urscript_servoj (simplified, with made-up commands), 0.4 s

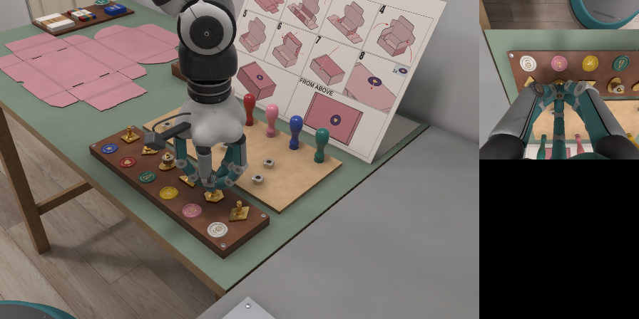R joints 29 42 105 0 33 -79, 514 -256 62, 0 0 -100, 65 76 0, 15, tips 0 -13 147, 14 -4 147, 9 13 147, -10 14 147, -15 -5 146. Torso joints 726. Camera 248 -753 527, 43 67 -61, 85 -53 1
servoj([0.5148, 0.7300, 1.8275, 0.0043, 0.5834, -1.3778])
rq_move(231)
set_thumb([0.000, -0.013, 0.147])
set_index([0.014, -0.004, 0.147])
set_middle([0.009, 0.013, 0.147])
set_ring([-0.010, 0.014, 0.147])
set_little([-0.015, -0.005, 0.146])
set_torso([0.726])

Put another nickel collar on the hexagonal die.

servoj([0.5147, 0.7611, 1.8212, 0.0046, 0.5580, -1.3778])
rq_move(254)
set_index([0.013, -0.004, 0.146])
set_middle([0.009, 0.012, 0.146])
set_ring([-0.009, 0.013, 0.146])
set_little([-0.014, -0.005, 0.146])
